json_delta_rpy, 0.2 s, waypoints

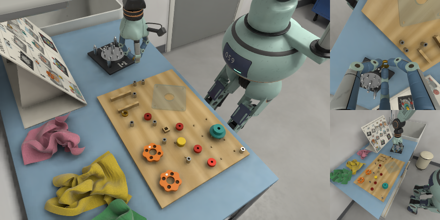R 445 -127 81, 0 1 -100, 98 22 0, 16, tips 0 -15 146, 14 8 146, -14 8 146. Base. Camera 740 479 606, -38 -52 -77, -85 53 6

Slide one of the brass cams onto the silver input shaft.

{"arm": {"position": {"x": 12.7, "y": -55.1, "z": 10.0}, "rotation": {"roll": -0.4, "pitch": -0.1, "yaw": 0.5}, "grip": 0.01, "thumb": {"thumb_x": 0.0, "thumb_y": 5.4, "thumb_z": -2.5}, "index": {"index_x": -7.9, "index_y": -4.3, "index_z": -3.8}, "middle": {"middle_x": 6.9, "middle_y": -3.8, "middle_z": -3.6}}, "base": {"forward": -0.4, "left": -0.2, "turn_left": 0.0}}
